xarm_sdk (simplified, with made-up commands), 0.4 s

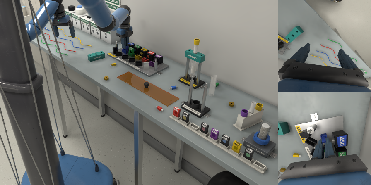R 639 -216 58, 0 0 -100, 85 -53 1, 11. L 504 117 152, 15 -4 -99, 0 100 -4, 94. Base. Camera -943 -698 824, 80 20 -56, 24 -97 0
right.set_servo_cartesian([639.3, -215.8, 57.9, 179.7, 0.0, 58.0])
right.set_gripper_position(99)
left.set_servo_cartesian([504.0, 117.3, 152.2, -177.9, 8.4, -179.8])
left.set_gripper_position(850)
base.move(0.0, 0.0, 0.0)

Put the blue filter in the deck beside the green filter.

right.set_servo_cartesian([638.2, -215.8, 56.6, 179.8, 0.5, 58.0])
right.set_gripper_position(217)
left.set_servo_cartesian([503.8, 117.1, 152.2, -177.9, 8.4, -179.8])
